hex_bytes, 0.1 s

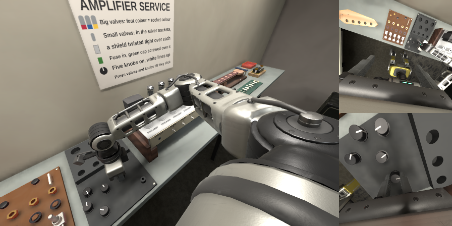R -185 476 242, -1 100 0, -50 -1 87, 24. L -351 -80 22, 0 100 0, 67 0 74, 110. Base. Head -48 38. Camera 498, 0 61 79, 100 0 0

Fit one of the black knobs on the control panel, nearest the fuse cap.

7A682E71D7828127DFFFF800800800800800800000800800800800800
